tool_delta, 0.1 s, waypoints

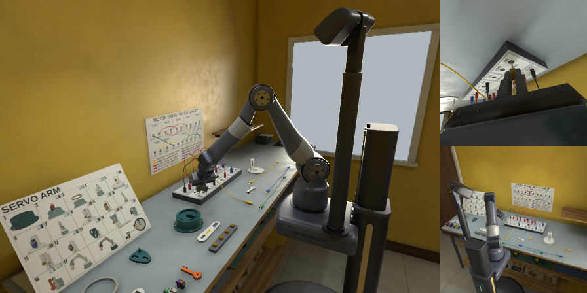R -114 525 1114, -24 81 53, -91 -1 -41, 11. Base. Camera 606, -1 27 96, 100 3 0

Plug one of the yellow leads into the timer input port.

R500498508499498498489 B500500500
